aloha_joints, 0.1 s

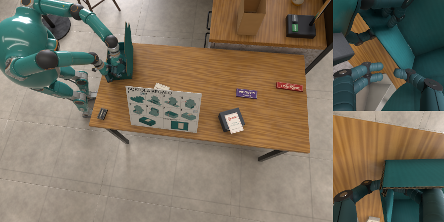R joints 140 46 -141 111 -83 32 170, 502 -159 35, 23 -2 -97, 1 100 -2, 16, tips 0 -18 128, 12 16 130, -12 14 131. L joints 114 11 -86 40 -63 63 97, 581 -187 95, 2 -44 -90, 65 69 -33, 19, tips 0 19 129, 12 -18 131, -12 -18 131. Torso joints 436. Base. Camera 943 -912 1364, -6 34 -94, 100 -5 -8
[1.981, 0.186, -1.494, 0.700, -1.096, 1.093, 1.701, 0.15, 0.000, 0.019, 0.129, 0.012, -0.018, 0.131, -0.012, -0.018, 0.131, 2.441, 0.795, -2.469, 1.932, -1.454, 0.558, 2.963, 0.13, 0.000, -0.018, 0.128, 0.012, 0.016, 0.130, -0.012, 0.014, 0.131, 0.436, 0.000, 0.000, 0.000]

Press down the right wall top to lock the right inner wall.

[1.977, 0.184, -1.493, 0.694, -1.094, 1.095, 1.694, 0.18, 0.000, 0.022, 0.132, 0.012, -0.018, 0.131, -0.012, -0.018, 0.131, 2.439, 0.793, -2.469, 1.930, -1.455, 0.557, 2.964, 0.14, 0.000, -0.018, 0.128, 0.012, 0.016, 0.130, -0.012, 0.015, 0.131, 0.436, 0.000, 0.000, 0.000]
